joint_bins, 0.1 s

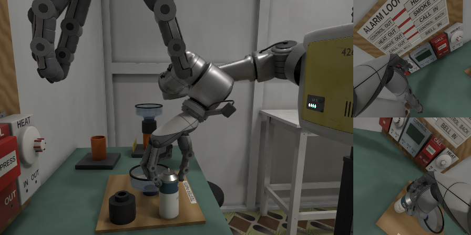R joints 70 35 -61 115 -137 96 -101, 539 5 104, 0 0 -100, 100 9 0, 38, tips 14 24 134, 26 78 135, 6 78 135, -11 44 65. L joints 73 70 -44 120 71 -92 63, 636 261 348, 0 0 -100, -100 0 0, 104, tips 9 10 133, 25 -112 135, 7 -113 135, -11 -113 131. Torso joints 712. Base. Camera 639 526 347, -21 -96 -19, -98 22 1

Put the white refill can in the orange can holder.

130 128 130 128 131 130 129 56 128 126 129 128 129 128 128 129 128 128 128 127 128 128 128 128 128 128 128 255 128 128 128 128 128 128 128 128 128 128 128 128 128 128 128 128
